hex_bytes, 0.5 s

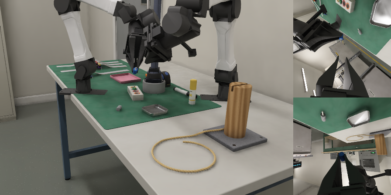R -37 226 964, 6 52 -85, 98 12 14, 14. L 8 171 883, -78 46 41, 4 70 -71, 20. Camera 372, 1 32 95, 100 -2 0

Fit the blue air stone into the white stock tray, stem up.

75788B83482E761870D4A7D77BD8AA87A877811BBB
